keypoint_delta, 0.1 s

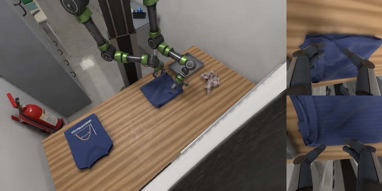R 62 953 794, -1 100 -1, -81 -1 -59, 43, tips 0 -31 145, 12 29 146, -12 29 147. L 199 953 636, -14 98 -12, -82 -18 -54, 42, tips 0 30 146, 12 -29 146, -12 -29 146. Base. Camera 1049, -7 85 52, 100 8 0

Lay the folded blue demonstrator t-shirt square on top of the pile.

R495502495503499502496499497t500500500i500500500m500500500 L496501494504504503519500498t500500500i500500500m500500500 B500500500
